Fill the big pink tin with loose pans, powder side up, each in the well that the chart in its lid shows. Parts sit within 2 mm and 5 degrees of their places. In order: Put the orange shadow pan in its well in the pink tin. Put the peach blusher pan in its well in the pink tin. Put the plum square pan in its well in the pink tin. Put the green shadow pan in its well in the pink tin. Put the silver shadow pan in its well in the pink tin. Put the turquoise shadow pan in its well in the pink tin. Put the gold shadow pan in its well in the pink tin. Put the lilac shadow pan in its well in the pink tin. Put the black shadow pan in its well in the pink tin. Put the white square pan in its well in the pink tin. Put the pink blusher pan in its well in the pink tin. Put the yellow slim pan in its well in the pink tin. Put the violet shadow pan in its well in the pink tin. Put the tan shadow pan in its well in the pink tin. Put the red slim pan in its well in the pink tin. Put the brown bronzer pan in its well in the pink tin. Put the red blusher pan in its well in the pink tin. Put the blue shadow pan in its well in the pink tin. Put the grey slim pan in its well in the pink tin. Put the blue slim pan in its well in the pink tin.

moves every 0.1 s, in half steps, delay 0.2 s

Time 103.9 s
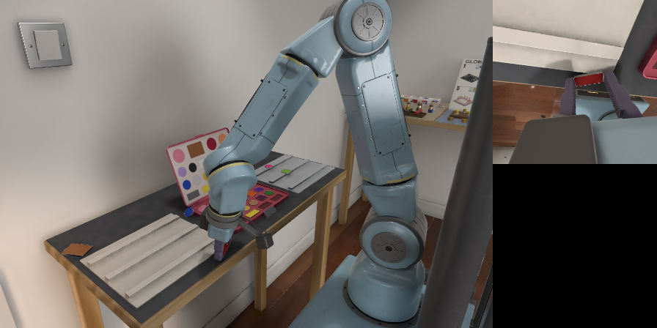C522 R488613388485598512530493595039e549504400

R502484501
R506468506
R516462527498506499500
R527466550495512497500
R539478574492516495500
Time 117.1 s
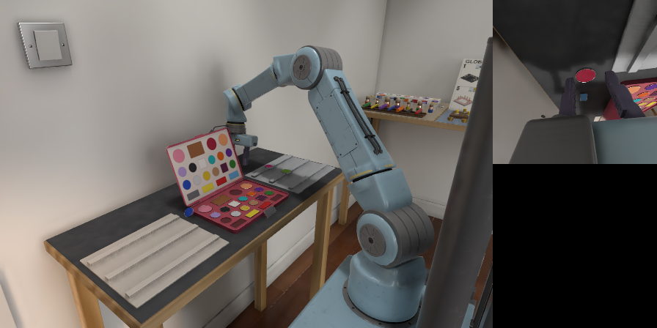C522 R489606499492598484586499449041e544526451

hold
hold
hold
R501512498
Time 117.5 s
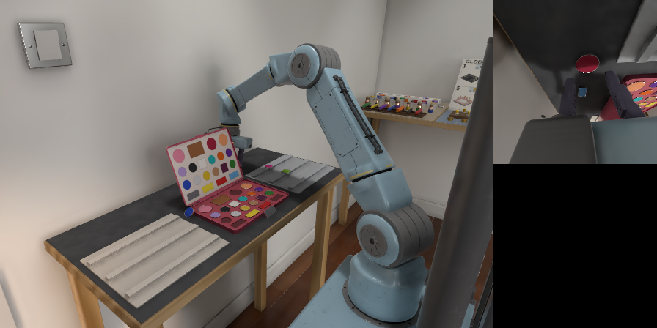C522 R487607497492598485588500452041e543525450

R503524499
R503526499
R502520501
R502514501
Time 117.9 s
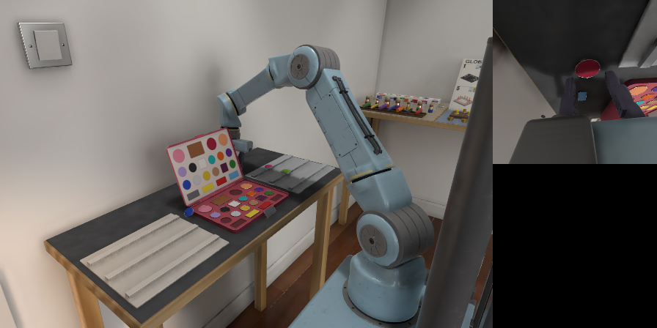C522 R488611497492598485588500452041e543526450

R502510501500500500492
hold
hold
hold
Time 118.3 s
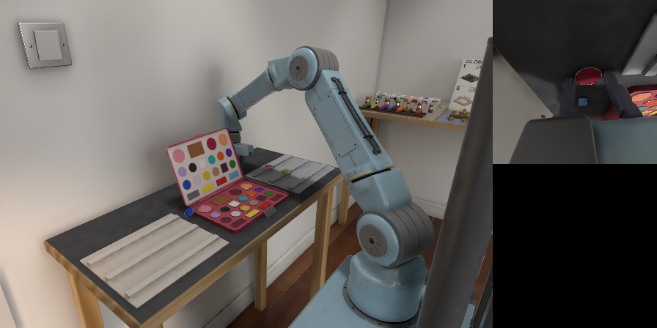C522 R488613497492598485588500452035e542527451

R500498500
R502484504499500502497
R510470511496502502500
R532476532489506503500
R552490549481506504500
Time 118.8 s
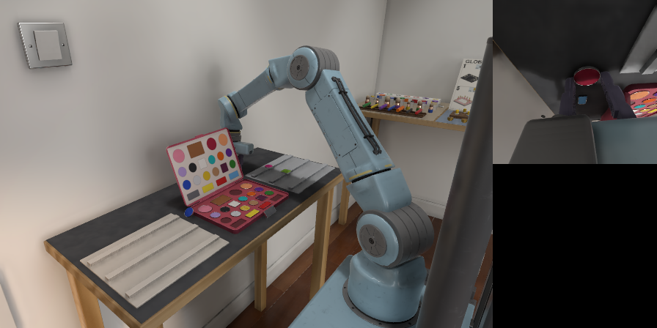C522 R489609498491598483587500451035e544526451

R573494546482498505500
R585488523491486506500e558494520
R577482475506468506500
R559480436518454504500
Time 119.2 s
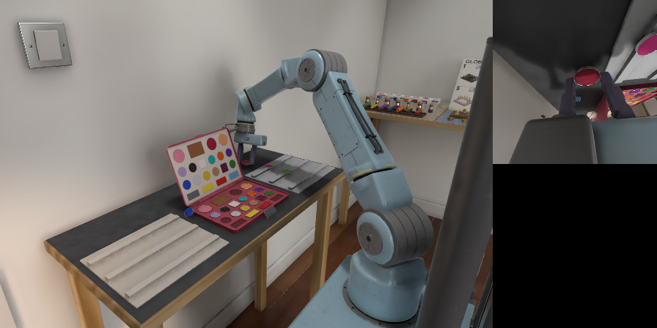C522 R503607506488596473589498454035e553528457

R532480407523448500500
R508486401518450497500
R476494402511456497500
R458498405505462496500
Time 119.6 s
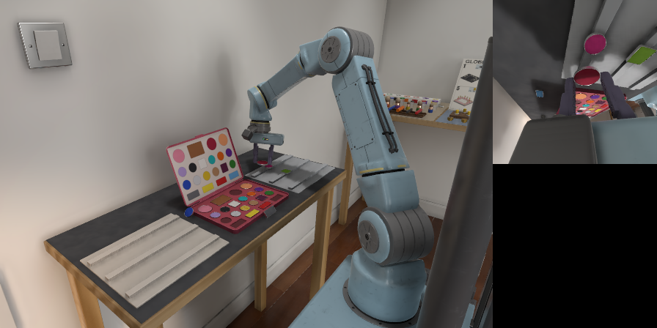C522 R511603488494598483599503488035e560515442

R446500405500468496500
R441502409498470496500
R444504420498474496500
R449504428499476497500e478502491
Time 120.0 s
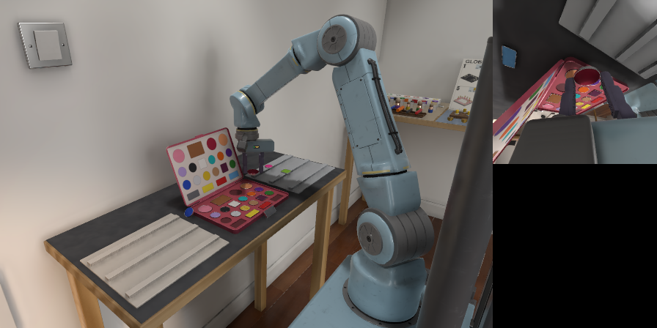C522 R501603468501599484599501514035e555511433

R461506442498480499500e483504497
R474506462498486499500
R485504479
hold
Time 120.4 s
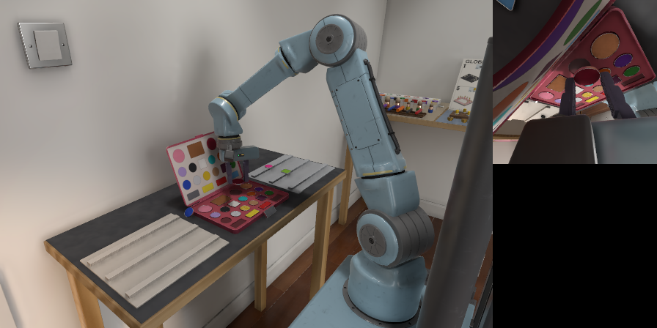C522 R492605456505599484596500528035e550512432

hold
hold
R499512502497500501500
R501524503
R501526503498500499500
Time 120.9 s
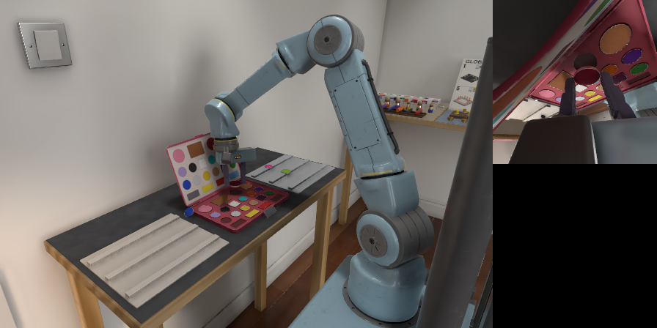C522 R491605455505599484596500529035e550512432

R501518498
R500514500
R500512500500500500503
hold
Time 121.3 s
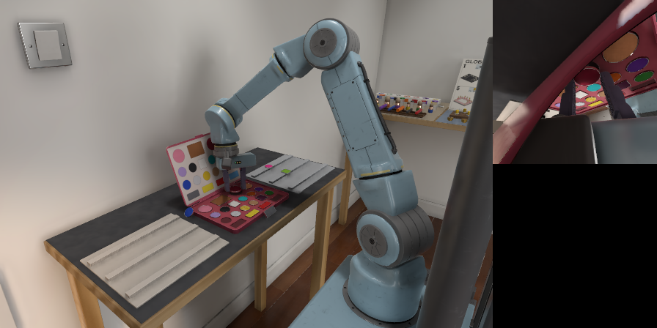C522 R491610455505598482596500529035e548514434

hold
R499498502
R497496501
R497496501
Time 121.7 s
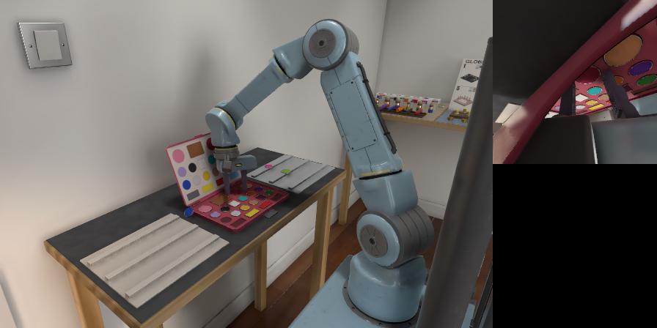C522 R491611455505598483596500529038e548514434

hold
hold
hold
R498480499501500498493
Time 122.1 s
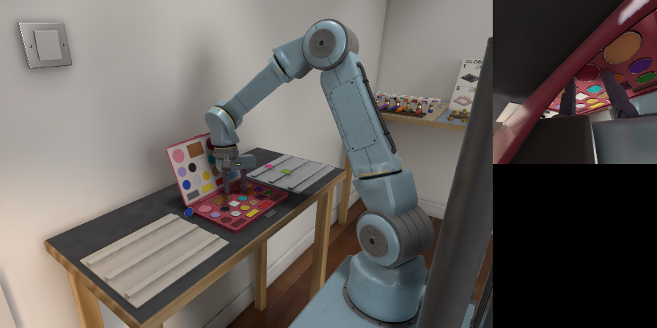C522 R491610455505598483596500529038e548514434

R497464493502504497500
R485466472513518491500
R471482451523534486500
R464494437531542484500
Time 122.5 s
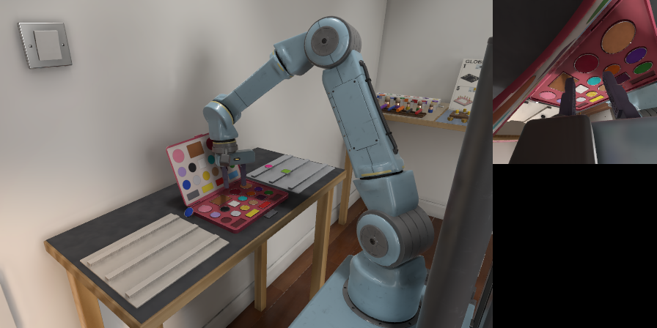C522 R489605453508599486597496523038e548512429

R462504433536546485500
R458510431539548487500
R456508430541550488500
R452504437542550493500
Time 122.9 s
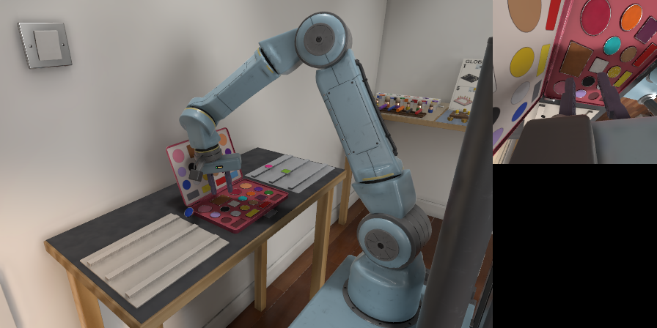C522 R481605438518598507598483487031e538511417

R446500447544548497500
R440494467543542499500e432532465
R435488487540538499500
R450500504528528501500
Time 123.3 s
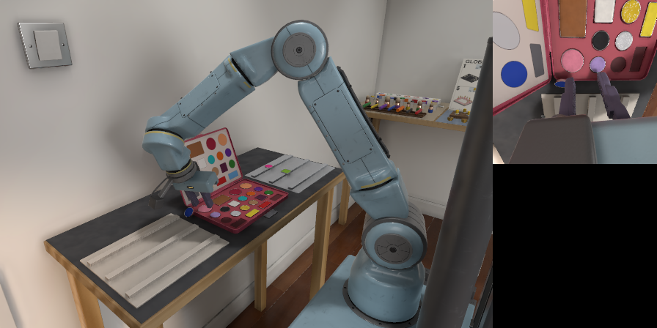C522 R469604427528591530586490450031e525516407

R476516508516514501500
R492514509509506501500
hold
hold
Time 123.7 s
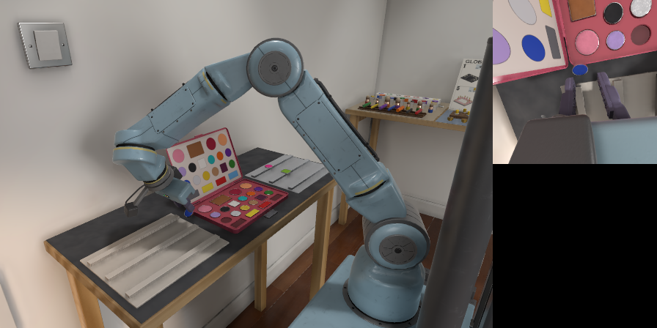C522 R462606429533586539578499437031e516521405

R500512507497500501500
R500524512496500502500
R500526512
R501518506
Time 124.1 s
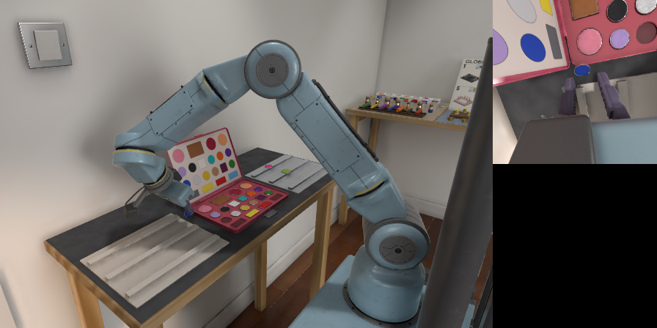C522 R462608430532587538578499437031e515522406

R502512504
R502508504499500502493
hold
R500502500
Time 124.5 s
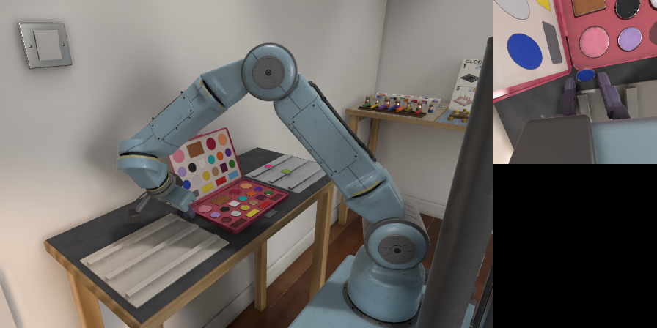C522 R462611431531587538578499437031e515523407

hold
R500500500500498500497
hold
R500498500500500500500
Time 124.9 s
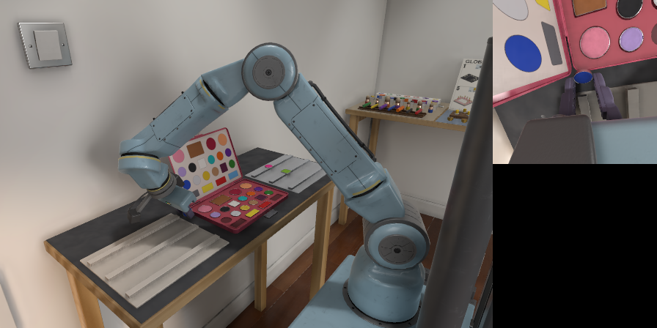C522 R463612431531587538578499438025e515523407

R498486496
R496472491499502502500
R511466486491506514500
R531468484482512524500
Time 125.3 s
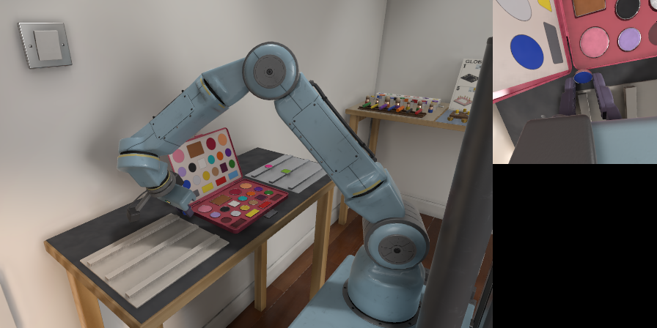C522 R462609430531587538578500437025e516522406

R552474485474518533500
R561484486468522539500
R565488487465524541500
R568490486463524540500
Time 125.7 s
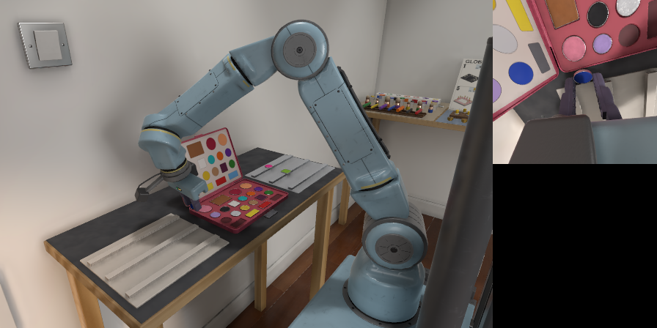C522 R472603427513597519569505428025e534511408

R562492487464522534500
R551496490469520527500
R533508492478512519500
R521520497486506510500
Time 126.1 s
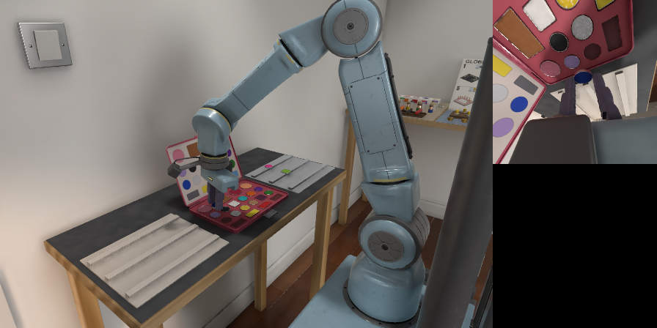C522 R484602424488599494555502417025e554503406

R508518498493502503500
hold
R500500500
hold
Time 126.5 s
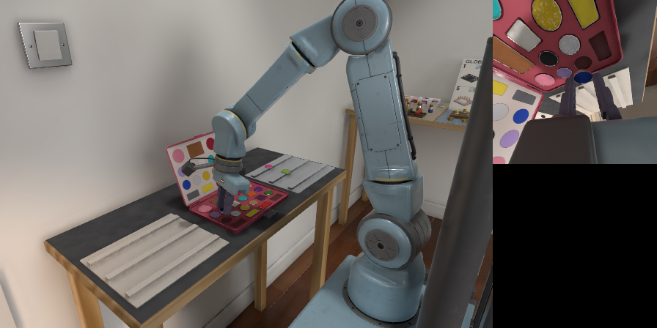C522 R487605424483598489553500415025e555503407

R500502500
R501512498502500501500
R501520498503500499500
R501522498
R501520498
R500514500
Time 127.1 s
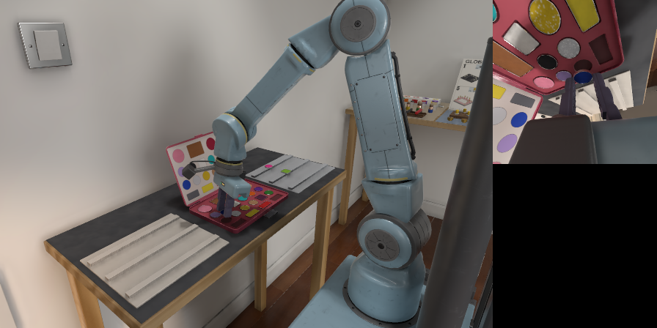C522 R487608423483598490553501415025e553504408

R500510500503500499503
hold
R500500500500500500500
R499496502
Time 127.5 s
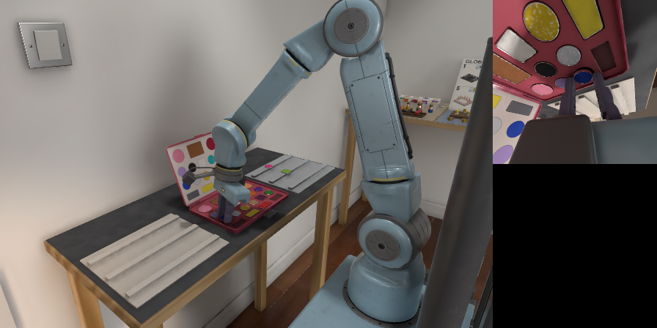C522 R487611423483598491553501415028e552504409

R499494502
hold
hold
hold
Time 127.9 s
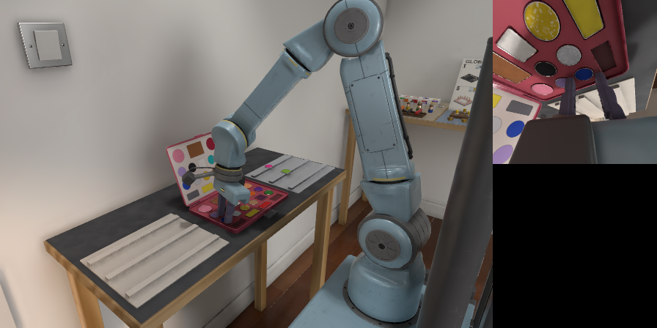C522 R487610423483598491553501415028e552504409

R500480500500500500517
R503462499500496500500
R514462500504478500500
R523474500509458501500
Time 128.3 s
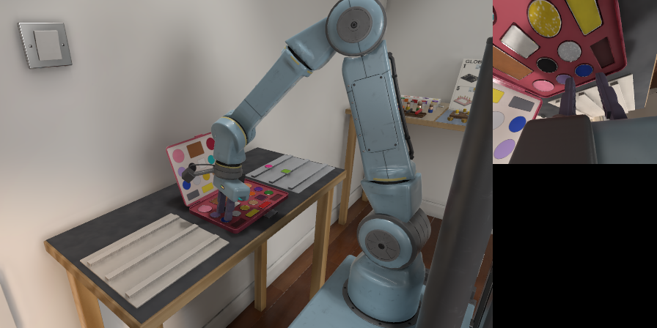C522 R488606423483598491554501416038e555503407

R532488499512444500500
R536496499513440499500
R536500499513438499500
R536500499511438497500
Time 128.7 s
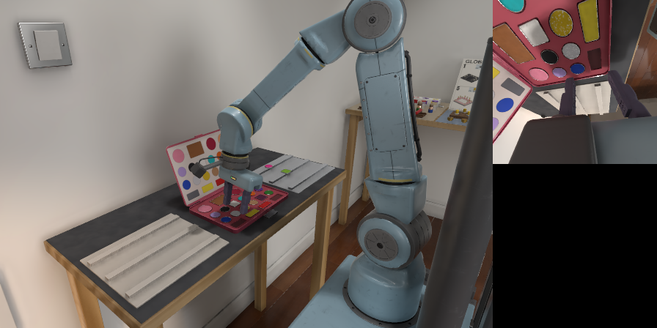C522 R494602423486599493581507442045e560501403

R535500501509438496500
R536500499508438498500
R536500499508438498500
R536500499509436496500
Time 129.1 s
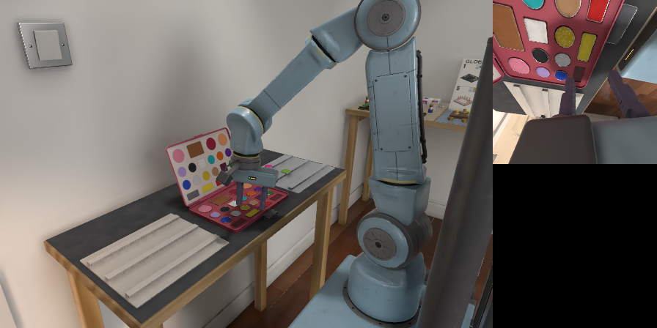C522 R502602423491599495598508484045e565500400

R535500501508438495500
R536500499507438497500
R536500499507438497500
R536500499506438494500
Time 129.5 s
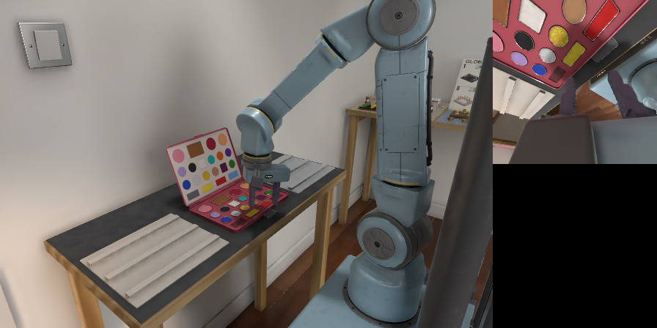C522 R510602423495600497595506532045e569500396

R532502501503442495500
R528504501503448495500
R514514504502464497500
R503522507501480498500
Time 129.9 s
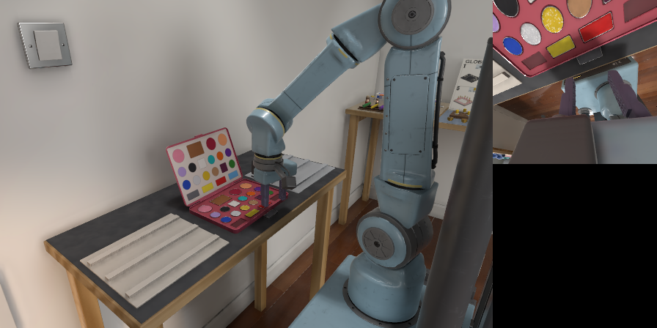C522 R517603423499600499573501569045e571499393

R499518506
hold
R500500500502500501500
hold
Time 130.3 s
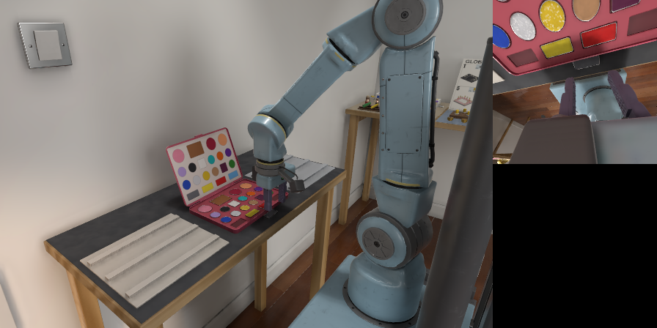C522 R517606424500600499566500575045e569500395

hold
R495510504500496500500
R491518506500494500500
R491522506500494500500
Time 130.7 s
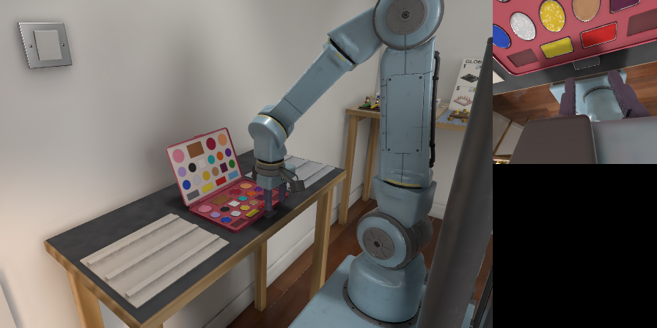C522 R517606424500600500565500576045e569500396

R492520505500494500500
R495518504
R497516501
R500510500
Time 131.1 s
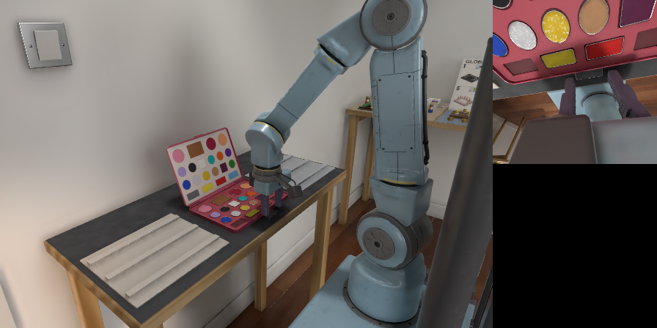C522 R515611425500600500562500578045e565500400

R500508500
hold
hold
R500500500500500500493
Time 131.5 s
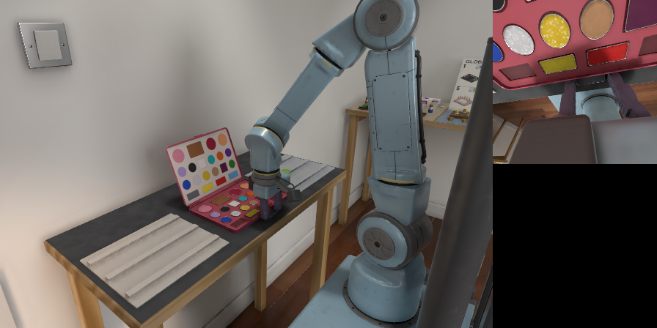C522 R515613425500600500562500578045e564501402

hold
hold
R500500500500500500496
hold
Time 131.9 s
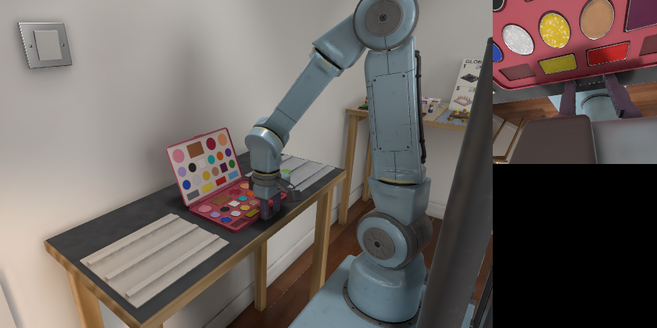C522 R515613425500600500562500578040e564501402

hold
R500496500
R498480499
R494464494
R472462477
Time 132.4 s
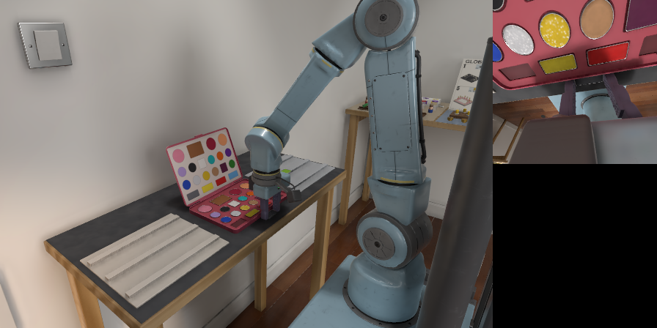C522 R515612425500600500562500578039e565500400

R448466458
R427474443
R421484434
R416488431
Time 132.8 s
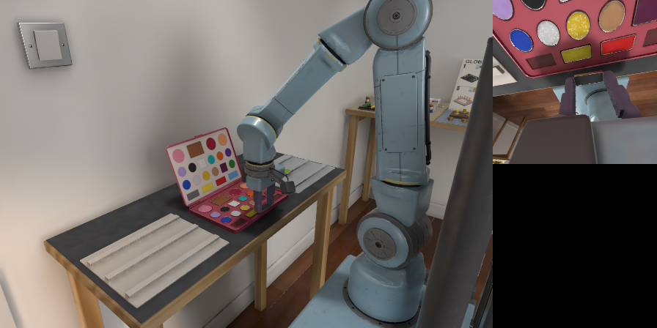C522 R507604419500600500562500578039e564500398

R419488433e449512525
R421490434500502500500
R432494443
R450508459
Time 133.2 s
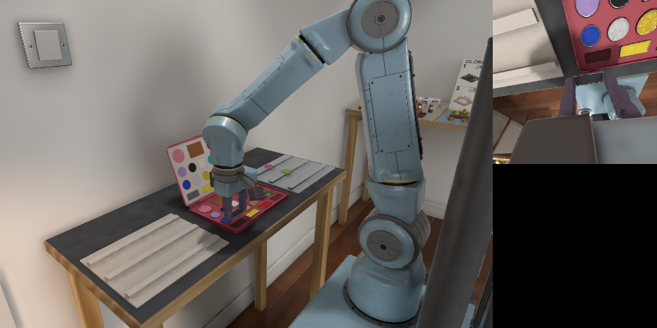C522 R489601405500600500562500578039e553503403

R473522479
R489518491499500502500
hold
hold
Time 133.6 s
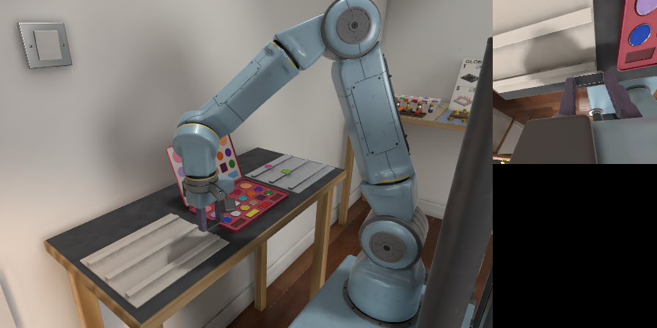C522 R480604397500600500563500578039e546505404

hold
hold
R502512501498500499500
R503524499
R501528498499502497500
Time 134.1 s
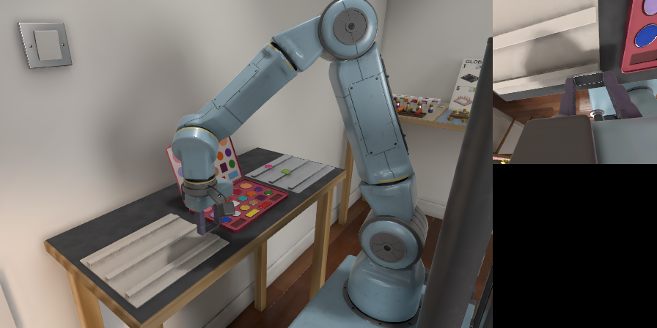C522 R480604397500600500563500578039e545505405

R502520497
R501514498
R502510501500500500510
R500506500500500500506
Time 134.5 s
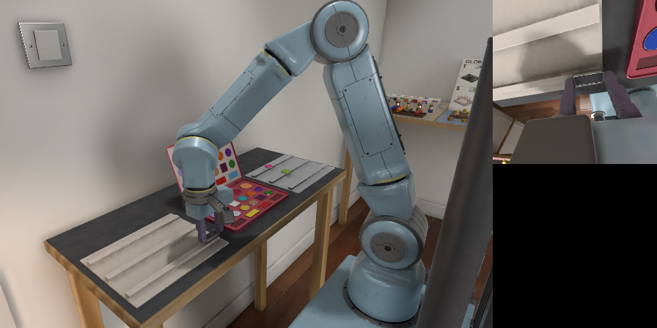C522 R480609396501600499564500577039e542507406

hold
hold
hold
hold
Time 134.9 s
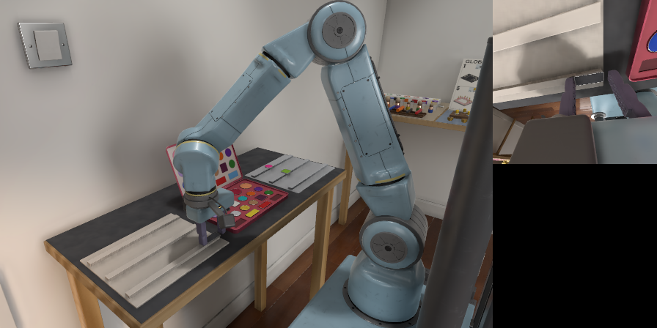C522 R480610396501600499564500577045e542507406

R500480500500500500503
R499462502501498503500
R499468502500498507500
R500486504502496508500
R501496503501498506500
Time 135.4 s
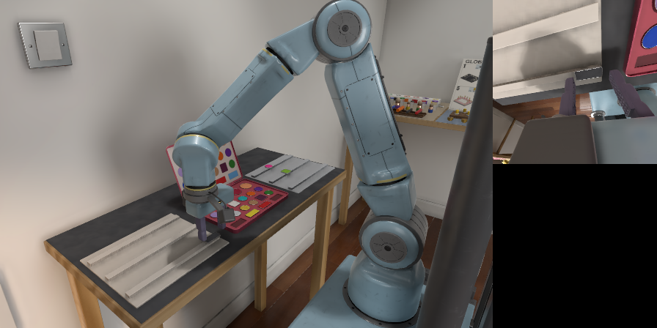C522 R480605397500600500563500578048e546505404

hold
hold
R498512499499500497500
R499522497499502494500
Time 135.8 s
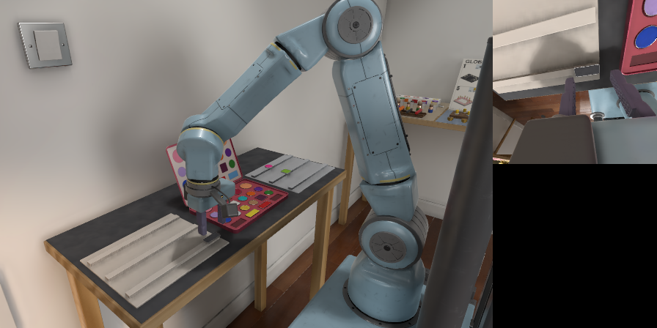C522 R480604397496600500562502578048e547505404

R499524497499502494500
R499520497500502496500
R498514499
R500510500
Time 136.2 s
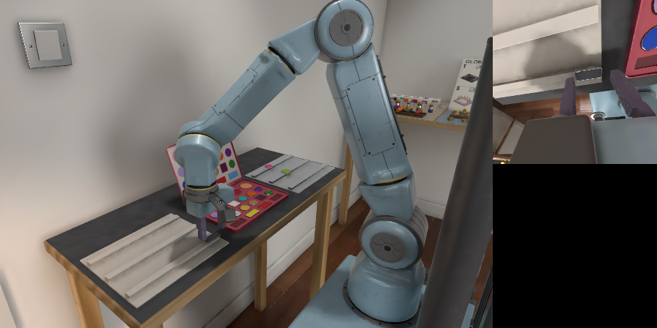C522 R480608396500600500563501578048e543506405

hold
hold
R500500500500500500489
hold
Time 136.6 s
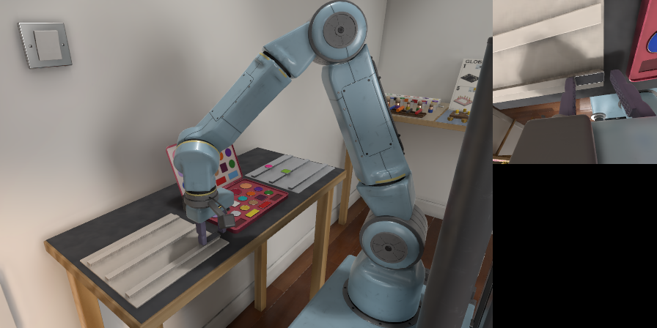C522 R480610396500600500563500577048e542507406

hold
hold
R500496500
R502480501
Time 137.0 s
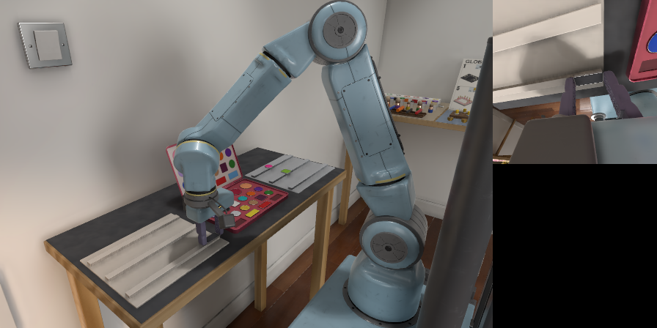C522 R480610396500600500563500577040e542507406

R506464506500500500497
R524462529500498500500
R544470554
R559482568500498500500
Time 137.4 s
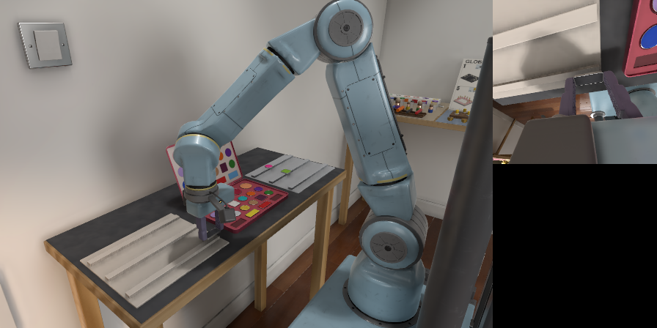C522 R481605398500600500563500577039e548505404

R557494567500496500500
R542512550
R525524528
R510518511
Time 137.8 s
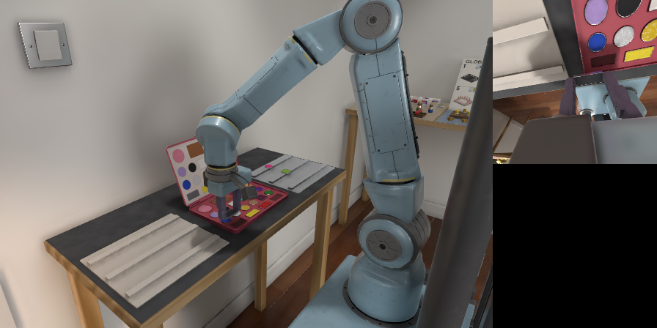C522 R493602411500600500561500579039e557502403

R503506502
hold
hold
R499512502
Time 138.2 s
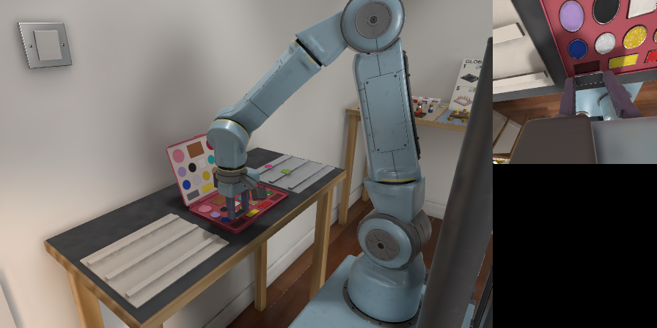C522 R495605413500600500561500579039e557502403

R499522502498500499500
R497524501
R500520500
R500514500
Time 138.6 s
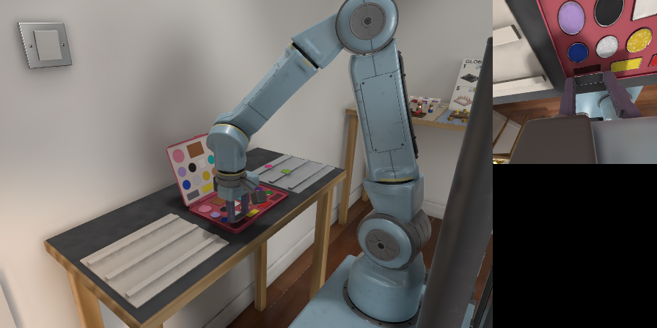C522 R495609414501600499561500579039e554503406

R500510500500498500503
hold
hold
R500496500
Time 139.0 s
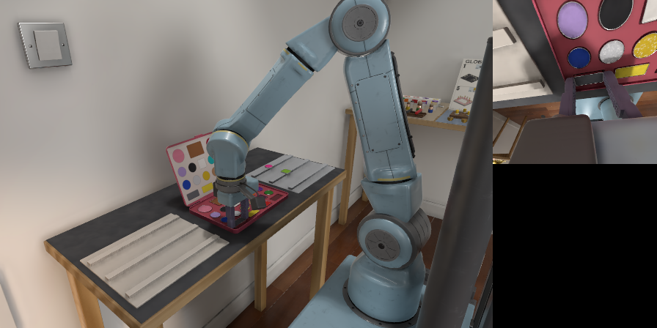C522 R495611414501600499561500580042e553503407

R500494500
hold
hold
R498500499
